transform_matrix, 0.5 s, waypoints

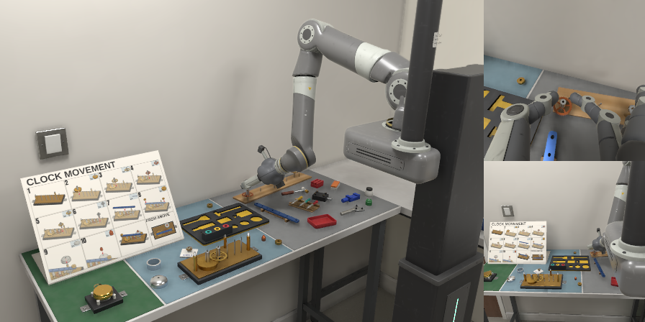R 607 163 943, 79 20 -57, 27 -96 3, 20, tips 0 -23 176, 30 125 157, 0 21 178, -30 125 157. Camera -691 1082 1599, 78 -53 -34, -56 -83 0
matrix: 0.546 0.268 0.794 0.607 0.176 -0.963 0.204 0.163 0.819 0.029 -0.573 0.943; gripper: 0.020; thumb: 0.000 -0.023 0.176; index: 0.030 0.125 0.157; middle: 0.000 0.021 0.178; ring: -0.030 0.125 0.157

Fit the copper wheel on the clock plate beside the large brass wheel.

matrix: 0.544 0.268 0.795 0.607 0.176 -0.963 0.203 0.163 0.820 0.029 -0.571 0.918; index: 0.030 0.124 0.157; middle: 0.000 0.020 0.178
